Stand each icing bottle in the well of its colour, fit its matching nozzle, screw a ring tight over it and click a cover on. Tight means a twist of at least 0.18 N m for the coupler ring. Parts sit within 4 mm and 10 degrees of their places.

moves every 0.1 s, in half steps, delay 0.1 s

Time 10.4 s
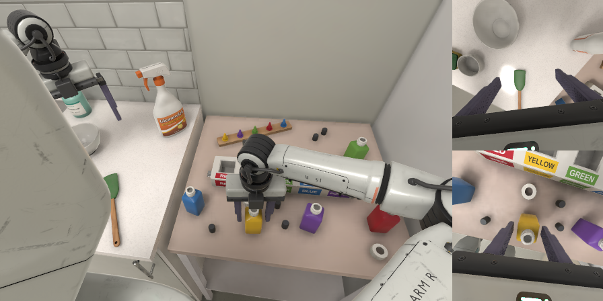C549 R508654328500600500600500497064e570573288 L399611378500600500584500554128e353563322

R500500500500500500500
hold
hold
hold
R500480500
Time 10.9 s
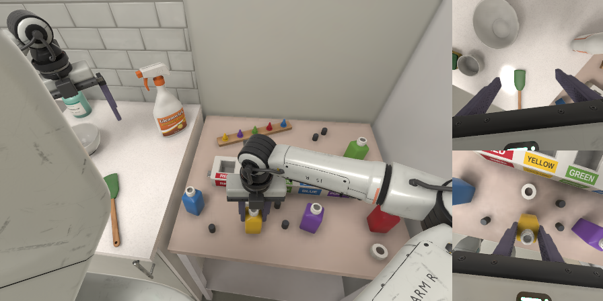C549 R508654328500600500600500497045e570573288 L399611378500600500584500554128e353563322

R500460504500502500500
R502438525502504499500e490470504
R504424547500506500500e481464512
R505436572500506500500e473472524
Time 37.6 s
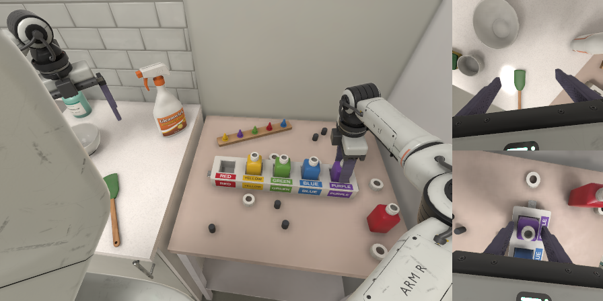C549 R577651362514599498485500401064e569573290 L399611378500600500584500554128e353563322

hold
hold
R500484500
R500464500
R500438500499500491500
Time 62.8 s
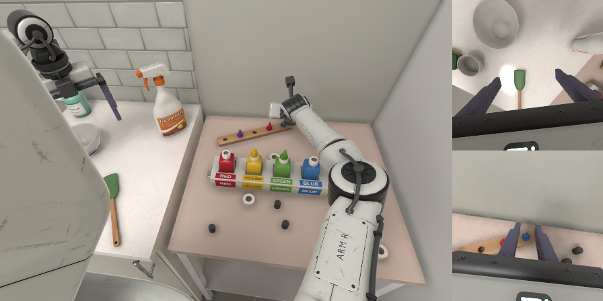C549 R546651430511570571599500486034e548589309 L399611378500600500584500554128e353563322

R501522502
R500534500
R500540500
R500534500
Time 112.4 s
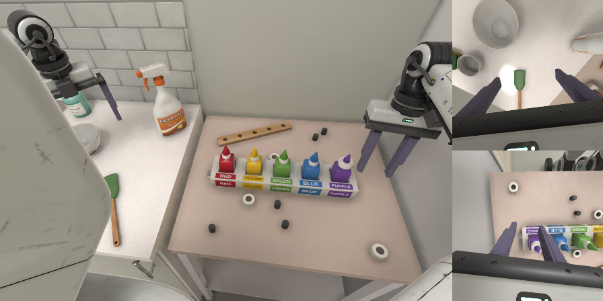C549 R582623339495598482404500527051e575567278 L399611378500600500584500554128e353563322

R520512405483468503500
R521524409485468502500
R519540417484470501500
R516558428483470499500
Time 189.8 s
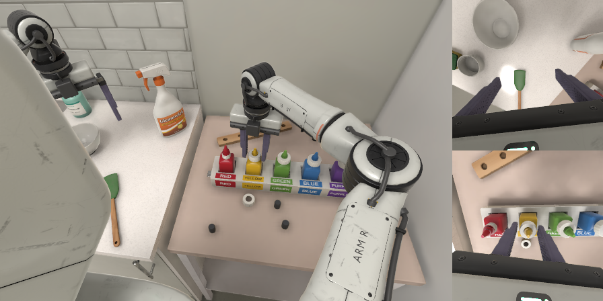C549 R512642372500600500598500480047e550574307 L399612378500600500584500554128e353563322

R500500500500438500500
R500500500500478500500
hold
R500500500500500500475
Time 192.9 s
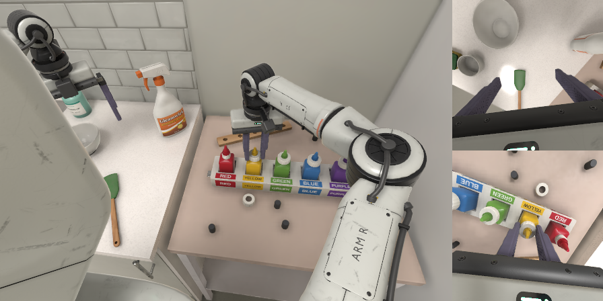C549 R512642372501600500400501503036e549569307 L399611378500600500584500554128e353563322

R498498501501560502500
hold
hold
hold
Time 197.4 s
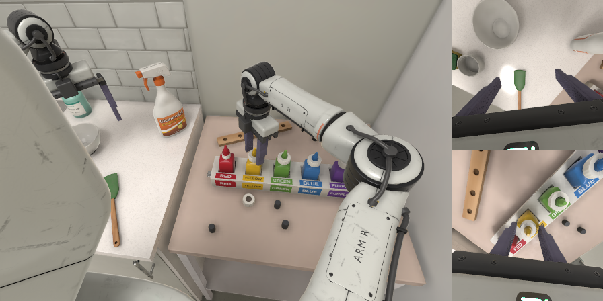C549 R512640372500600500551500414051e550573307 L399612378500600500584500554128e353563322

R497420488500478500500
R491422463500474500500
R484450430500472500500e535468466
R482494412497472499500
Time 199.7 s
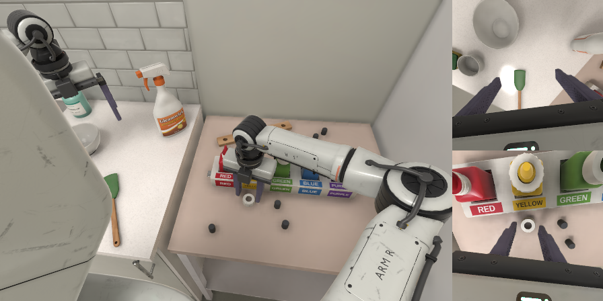C549 R506659348500600500592500461051e561579299 L399611378500600500584500554128e353563322

R500502500
R500512500
R500526500
R499534498
R500532500
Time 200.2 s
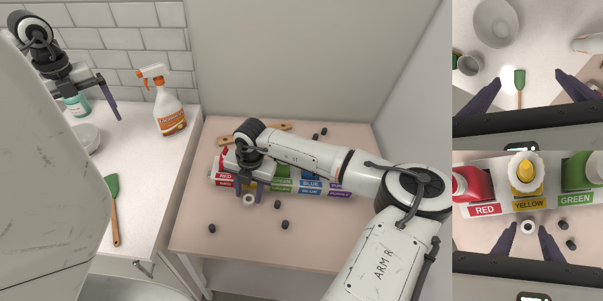C549 R506662348500600500592500461051e561580299 L399611378500600500584500554128e353563322

R500520500
hold
hold
R503500501500500500472
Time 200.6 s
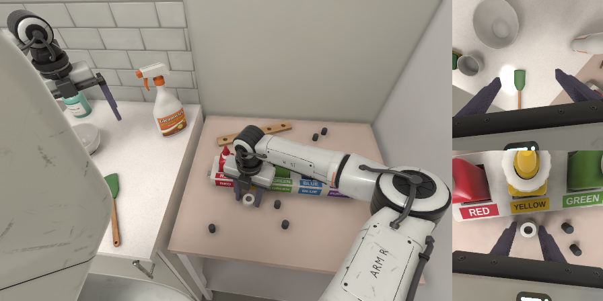C549 R506667348500600500592500461051e561583299 L399611378500600500584500554128e353563322

hold
R500500500
hold
hold
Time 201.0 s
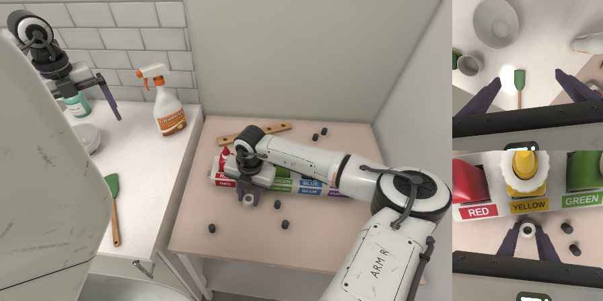C549 R506667348500600500592500461037e561583299 L399611378500600500584500554128e353563322

hold
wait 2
R500482500500498500500
R500460500500494500500
R500432500500486500500
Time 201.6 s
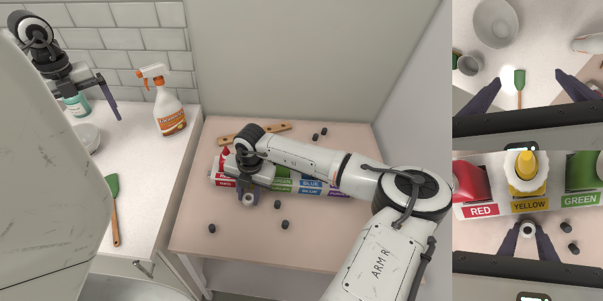C549 R506664348500600500592500462037e561582299 L399612378500600500584500554128e353563322

R500410500500480500500
R500400500500476500500
R497400502500476500500
R489404516499476498500e480458510
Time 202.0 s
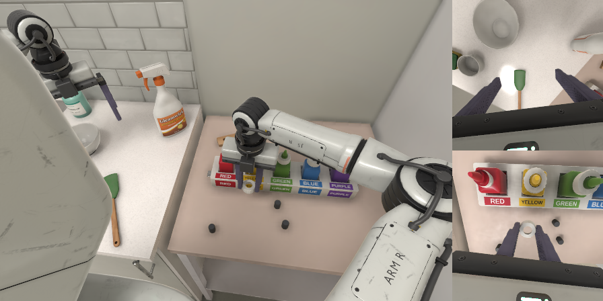C549 R506644348500600501597500477037e562575297 L399611378500600500584500554128e353563322

R479414534499476498500e463458523
R465442557500476500500e444470538
R455470575500476500500
R449488584500476500500
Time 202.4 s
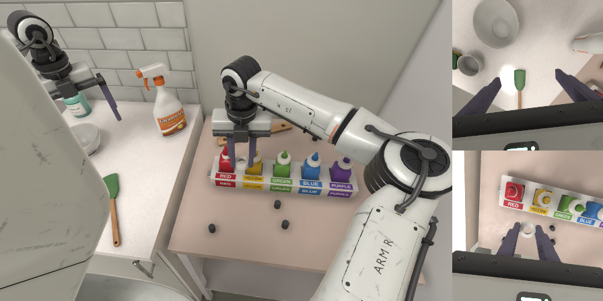C549 R500628358500600500600500495037e554567302 L399612378500600500584500554128e353563322

R451498583502478499500
R461502565503484501500
R476502544503490501500
R491502523503494501500
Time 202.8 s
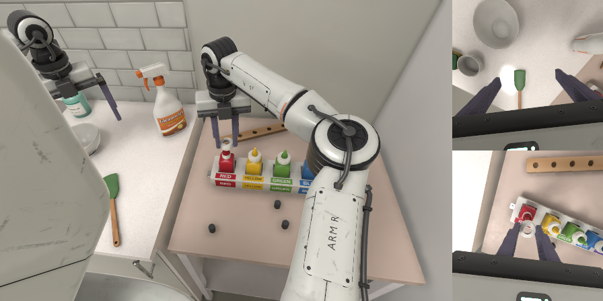C549 R491627373500600499600500510037e536567313 L399612378500600500584500554128e353563322

R497502507
hold
hold
R500504500
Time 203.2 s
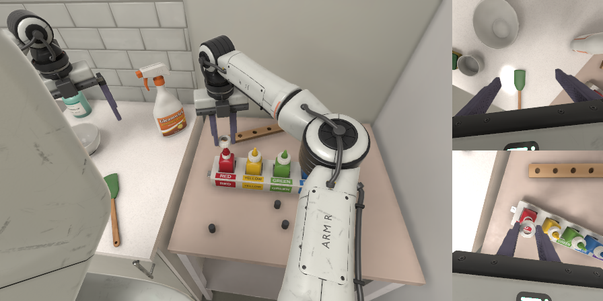C549 R490627375500600500599500512037e533568314 L399611378500600500584500554128e353563322

R500510500
R500518500
R500524500
R500526500
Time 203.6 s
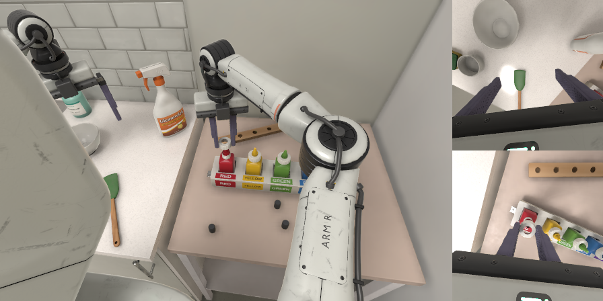C549 R490630375500600500599500512037e533569314 L399611378500600500584500554128e353563322

R500526500
R500526500
R500526500
R500524500
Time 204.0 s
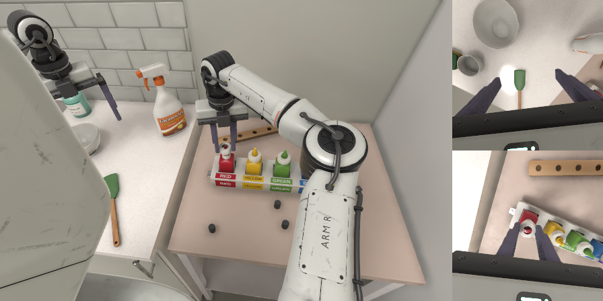C549 R490636375500600500599500512037e534571314 L399611378500600500584500554128e353563322

R500522500
R500514500
R500508500500508500500
R500510500500544500500
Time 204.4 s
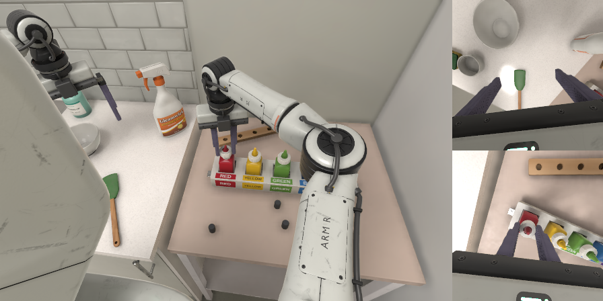C549 R490639375500600500599500511037e534573314 L399611378500600500584500554128e353563322

R500510500500582500500
R500510500500600500500
R500504500500604500500
R500504500500604500500e497488499
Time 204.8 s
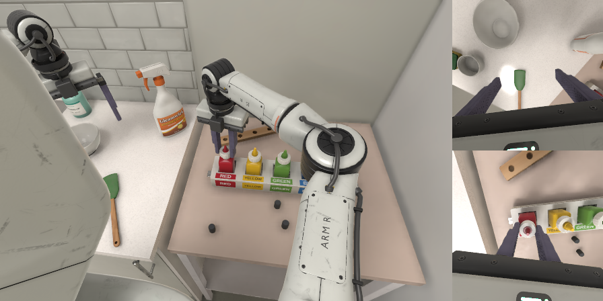C549 R490640375500600500588500452037e534573314 L399611378500600500584500554128e353563322

R500504500498604501500
R500504500498604501500
R500504500500604500500
R500504500500604500500
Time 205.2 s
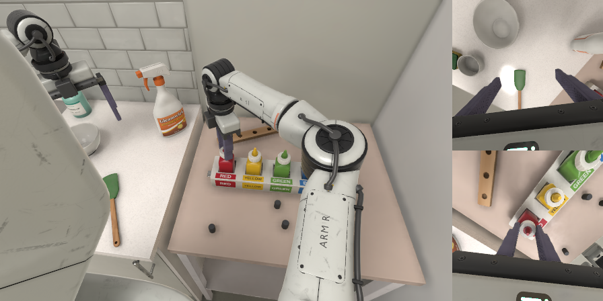C549 R490640375500600500527500404037e534571314 L399611378500600500584500554128e353563322

R500504500500604500500
R500504500500604500500
R500504500498604501500
R500504500498604501500
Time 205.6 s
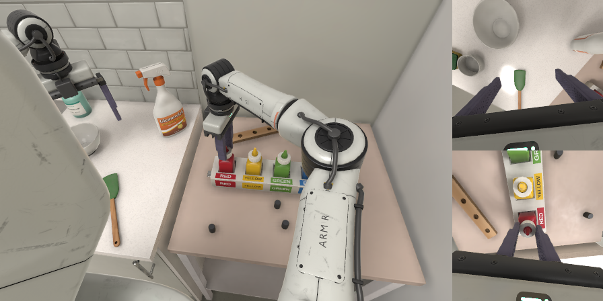C549 R490640375500600500451500413037e534570314 L399611378500600500584500554128e353563322

R500504500500604500500e497490499
R500504500500604500500
R500504500500604500500
R500504500500604500500
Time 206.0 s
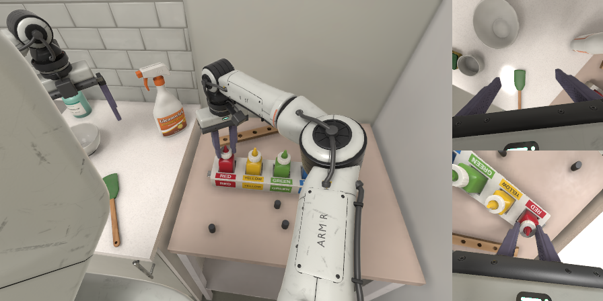C549 R490640375500600500404500474037e533568314 L399611378500600500584500554128e353563322

R500504500500604500500
R500504500500606500500e496486498
R500504500500606500500
R500504500500604500500
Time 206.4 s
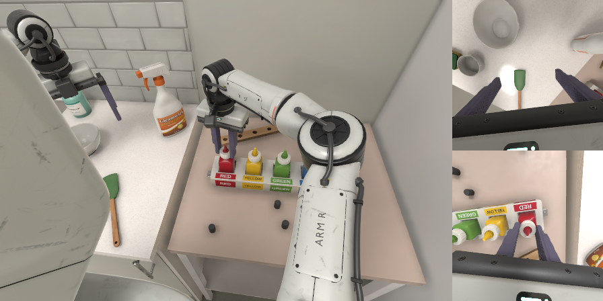C549 R490640375500600500414500551037e533566314 L399611378500600500584500554128e353563322

R500504500500604500500
R500504500500604500500
R500504500500604500500
R500504500500604500500
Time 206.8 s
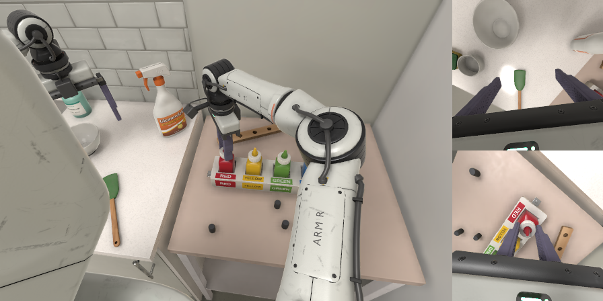C549 R490640375500600500475500597037e532564313 L399611378500600500584500554128e353563322

R500504500500604500500
R500504500500604500500
R500504500500596500511e491482496
R500504500500560500500
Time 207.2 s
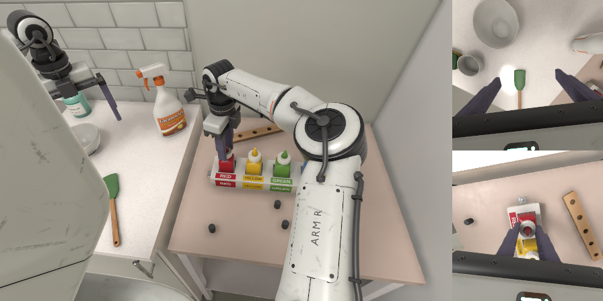C549 R490640375500600500551500586037e531562313 L399611378500600500584500554128e353563322

hold
hold
hold
hold
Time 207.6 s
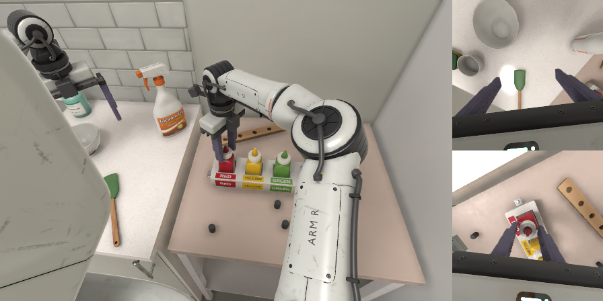C549 R490641375500600500565500576048e530560313 L399612378500600500584500554128e353563322

R500498500500492500500
R500498500500454500500
R500500500500414500500
R500500500500396500500
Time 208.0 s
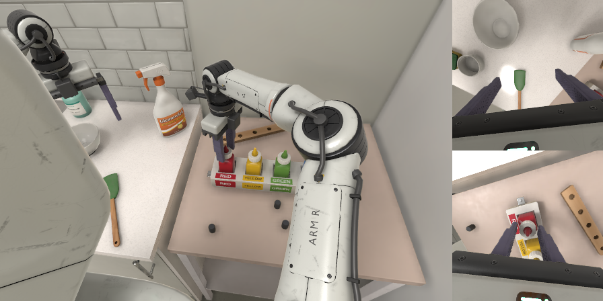C549 R490641375500600500545500590048e530561313 L399611378500600500584500554128e353563322

R500500500500392500500
R500500500500392500500
R500500500500392500500
R501500502500392500500
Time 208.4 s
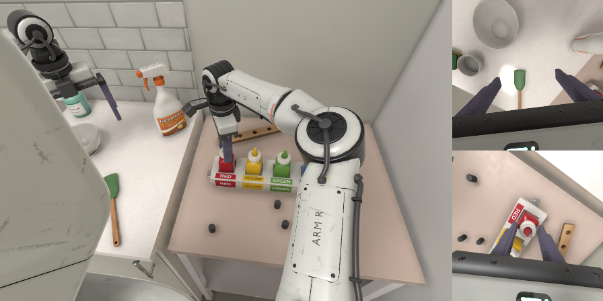C549 R490641375500600500465500594048e532564313 L399611378500600500584500554128e353563322

R500500500500392500500
R500500500501392502500
R500500500501392502500
R500500500500392500500
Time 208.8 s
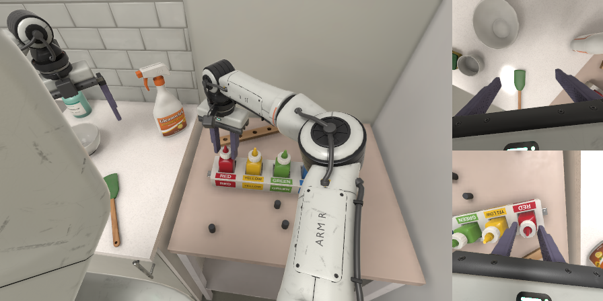C549 R490641375500600500407500538048e533567314 L399611378500600500584500554128e353563322

R500500500500392500500
R500500500500392500500e500502500
R500502500500392500500
R498500501500392500500
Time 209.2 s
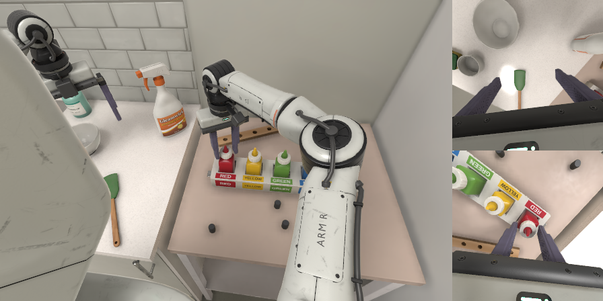C549 R490641375500600500410500457048e533568314 L399612378500600500584500554128e353563322

R500500500500392500500
R502500499500392500500
R500500500500392500500
R500500500500392500500
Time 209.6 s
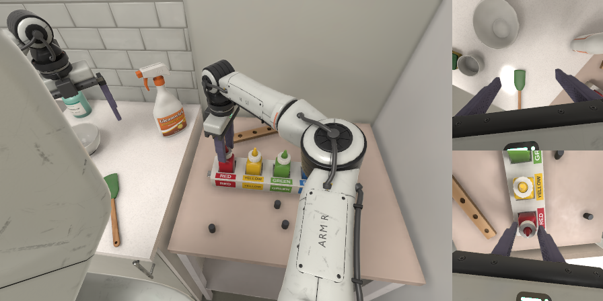C549 R490641375500600500470500405048e534570314 L399611378500600500584500554128e353563322

R500500500500392500500
R500502500498392501500
R500500500498392501500
R500500500500392500500e500500500
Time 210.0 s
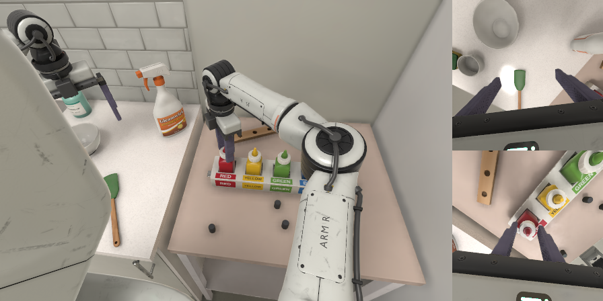C549 R490641375500600500550500413048e534572314 L399611378500600500584500554128e353563322

R500500500500392500500
R498500501500392500500
R498500501500392500500
R499500498500392500500
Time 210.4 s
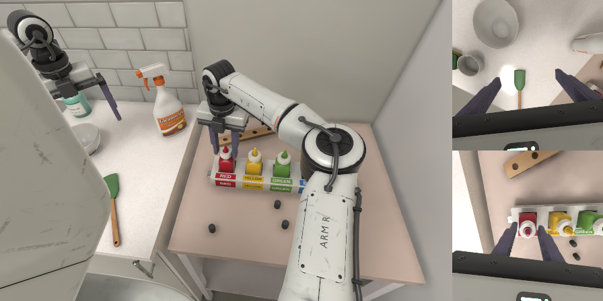C549 R490641375500600500598500478048e534573314 L399611378500600500584500554128e353563322

R502500499500400500500
R500500500500438500500
R500500500500478500500
hold
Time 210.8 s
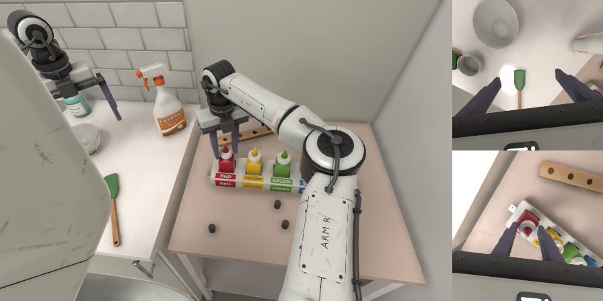C549 R490641375500600500593500536048e535575314 L399611378500600500584500554128e353563322

R500500500500500500475
hold
hold
hold
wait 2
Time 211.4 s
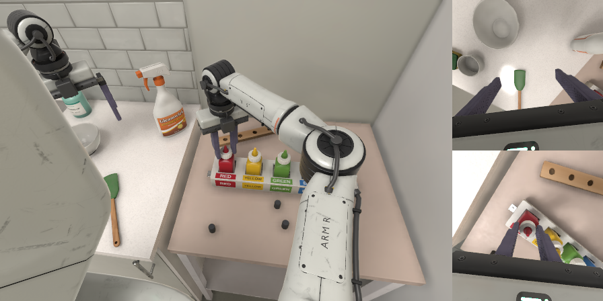C549 R490641375500600500593500536037e535575314 L399611378500600500584500554128e353563322

hold
hold
R500500500500546500500
R500500500500592500500
R500500500500608500500e499486498
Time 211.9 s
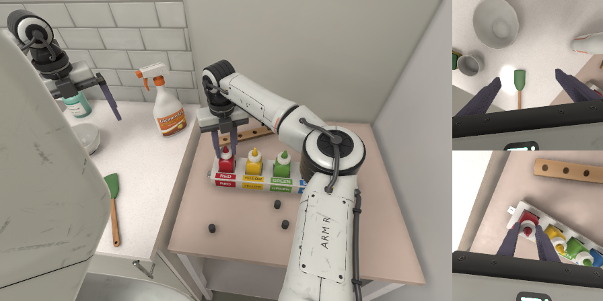C549 R490641375500600500599500513037e535574314 L399611378500600500584500554128e353563322

R500500500500608500500
R500500500500608500500
R498500501500608500500
R498500501500608500500
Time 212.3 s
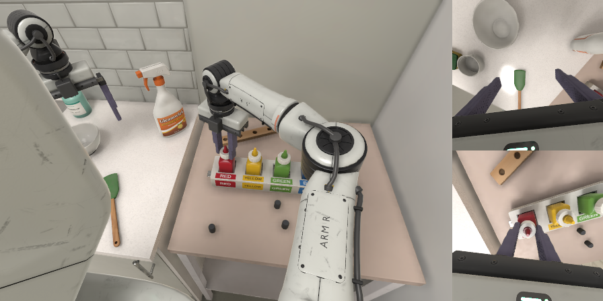C549 R490641375500600500577500436037e534572314 L399611378500600500584500554128e353563322

R498500501500608500500
R500500500500608500500
R500502500500608500500
R500502500500610500500
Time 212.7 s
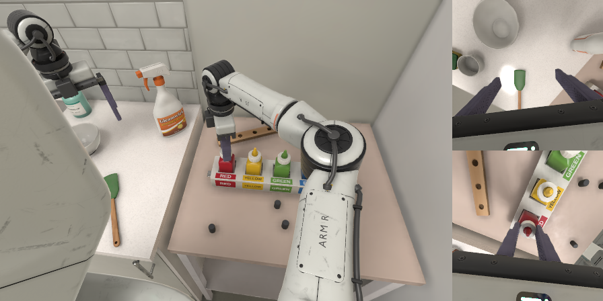C549 R490641375500600500505500400037e534571314 L399611378500600500584500554128e353563322

R500502500500610500500
R498502501500608500500
R498500501500608500500e498486497
R498502501500608500500
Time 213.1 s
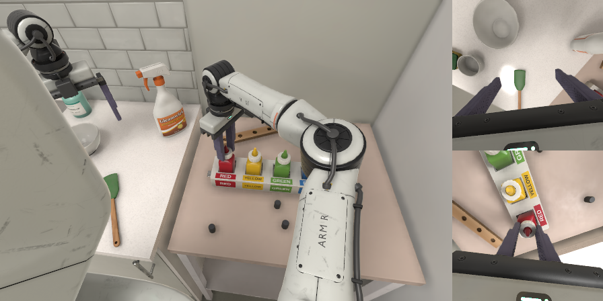C549 R490641375500600500430500429037e534570314 L399611378500600500584500554128e353563322

R498502501500608500500
R498502501501608502500
R498502501501608502500
R498500501500608500500
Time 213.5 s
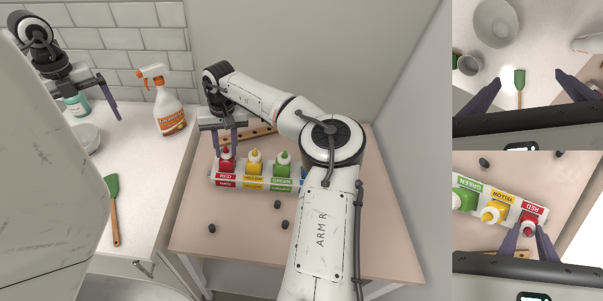C549 R490641375500600500400500504037e533568314 L399611378500600500584500554128e353563322

R498500501500608500500
R498500501501608502500
R498500501501608502500
R498500501500608500500e495484496
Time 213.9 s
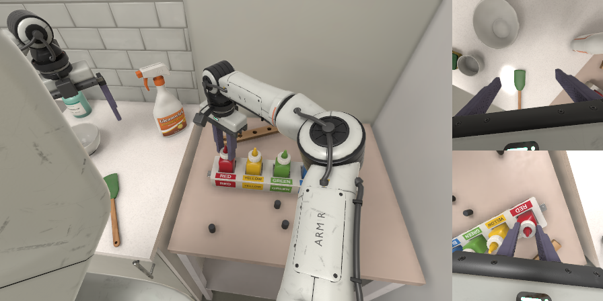C549 R490641375500600500435500576037e533566314 L399611378500600500584500554128e353563322

R498500501500608500500
R498500501502608499500
R498500501502608499500
R498500501501608502500
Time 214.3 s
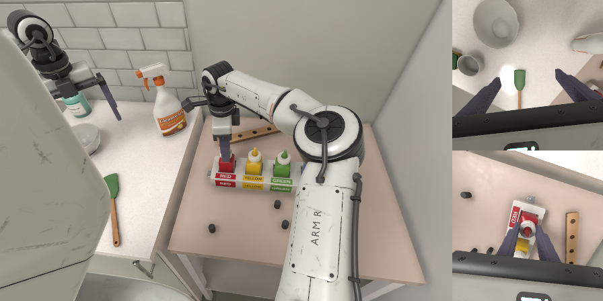C549 R490641375501600500512500599037e531563313 L399611378500600500584500554128e353563322

R498500501501602502511
R500500500500564500500
R500500500500522500500
hold
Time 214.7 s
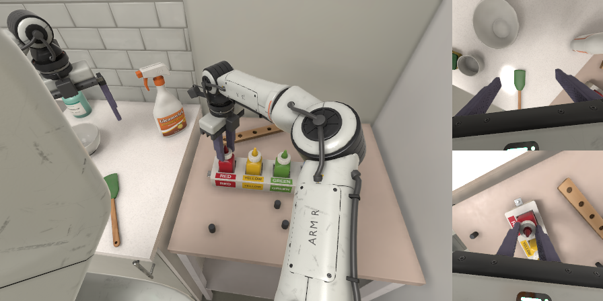C549 R490641375500600500565500576037e530561313 L399611378500600500584500554128e353563322

hold
hold
R500500500500492500500
R500500500500454500500
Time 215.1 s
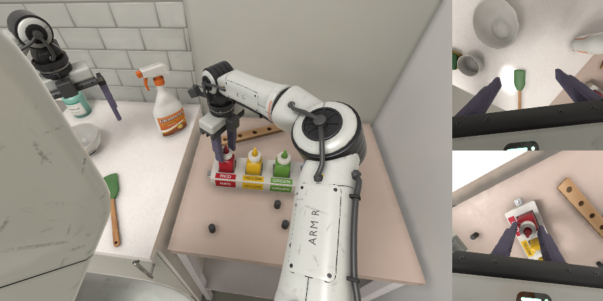C549 R490641375500600500565500576048e530561313 L399611378500600500584500554128e353563322

R500500500500414500500
R500502500500396500500
R501502502500392500500
R500500500500392500500
